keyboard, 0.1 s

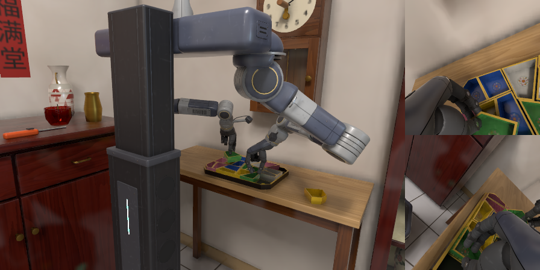R 223 386 1050, 2 100 1, -87 1 50, 13, tips 15 33 125, 24 60 126, 6 61 125, -10 40 66, -21 39 59. L 141 369 1253, -2 100 -7, -27 -7 -96, 0, tips 15 -40 124, 24 -54 125, 6 -54 125, -10 -42 56, -22 -42 51. Base. Camera 452, 0 22 97, 100 -1 0

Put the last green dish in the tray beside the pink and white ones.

R> d11 r1 s6 e7 L> d27 s8 e6
